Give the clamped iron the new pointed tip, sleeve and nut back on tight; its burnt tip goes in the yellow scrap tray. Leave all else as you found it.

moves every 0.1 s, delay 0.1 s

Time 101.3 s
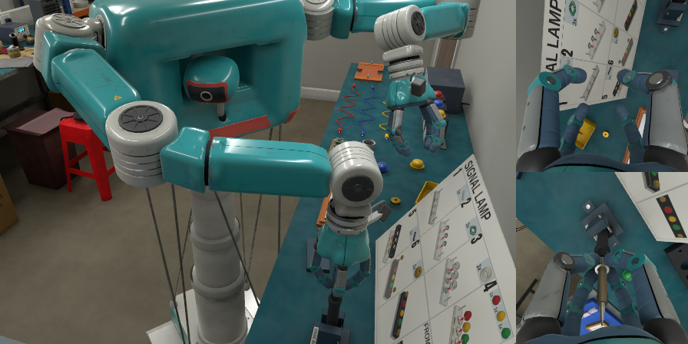C533 R532632369500600500474500403011t500488622i512500622m500513623r488500623e460572379 L574597420519589457420488441050t500531623i532500624m500468623r468500623e610556498

R499498501500555500500
R499497501500555500500e499505501
R499497501499556500500
R499497501499556500500
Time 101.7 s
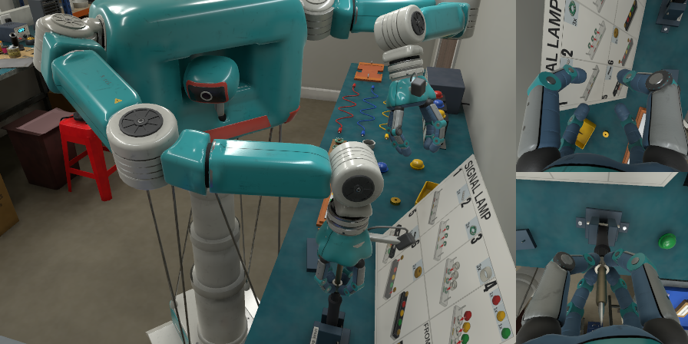C533 R532632369500600500407500464011t500488622i512500622m500513623r487500623e460574380 L574597420519589457420488441050t500531623i532500624m500468623r468500623e610556498

R499497501500555500500
R499498501500555500500
R500498501499555500500e501505502
R500497501499555501500
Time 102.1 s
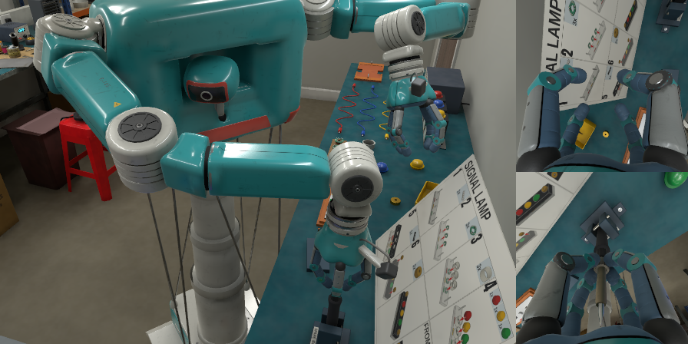C533 R532632369500600500410500544011t500488622i512500622m500513623r487500623e460575380 L574597420519589457420488441050t500531623i532500624m500468623r468500623e610556498

R499497501500555500500
R500497501500556500500
R500497501500556500500e501507503
R500497501500555500500
